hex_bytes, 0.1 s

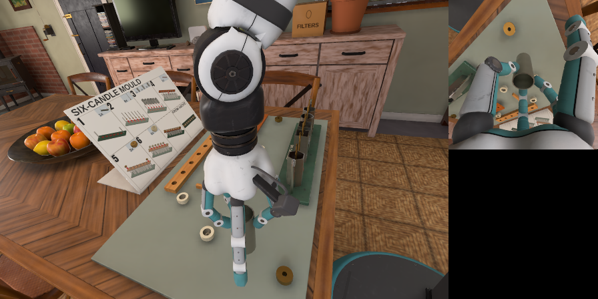R -5 309 247, 0 100 0, -92 0 40, 35, tips 0 -25 146, 95 -31 142, 15 21 146, -16 21 146, -99 -33 140. Base. Camera 455, -7 56 83, 99 12 0

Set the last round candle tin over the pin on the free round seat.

7E87F96D4800800800DEB80080E8007F08088037F07F17F680F7F17F681681280E800800800
